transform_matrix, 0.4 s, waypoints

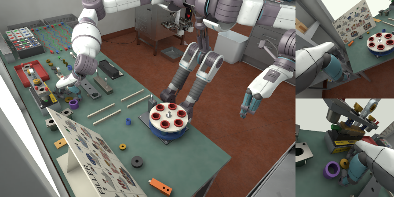R 846 -94 0, 1 -2 -100, 67 -74 2, 30, tips 24 23 133, 25 92 135, 9 54 93. L 415 598 226, 0 0 -100, -100 -9 0, 28, tips 21 -24 153, 22 -92 155, 9 -54 92. Base. Camera 1019 753 710, -48 -57 -67, -78 62 3
right matrix: 0.745 0.667 0.015 0.846 0.667 -0.745 -0.020 -0.094 -0.002 0.024 -1.000 0.000; gripper: 0.030; thumb: 0.024 0.023 0.133; index: 0.025 0.092 0.135; middle: 0.009 0.054 0.093
left matrix: 0.090 -0.996 0.001 0.415 -0.996 -0.090 0.004 0.598 -0.004 -0.002 -1.000 0.226; gripper: 0.028; thumb: 0.021 -0.024 0.153; index: 0.022 -0.092 0.155; middle: 0.009 -0.054 0.092
base: 0.000 0.000 0.000

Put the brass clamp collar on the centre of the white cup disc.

right matrix: 0.745 0.667 0.015 0.849 0.667 -0.744 -0.020 -0.089 -0.002 0.024 -1.000 -0.003; thumb: 0.024 0.023 0.134; index: 0.025 0.093 0.135; middle: 0.009 0.055 0.093
left matrix: 0.090 -0.996 0.001 0.416 -0.996 -0.090 0.004 0.598 -0.004 -0.002 -1.000 0.226; thumb: 0.022 -0.024 0.153; index: 0.022 -0.091 0.155; middle: 0.009 -0.055 0.092
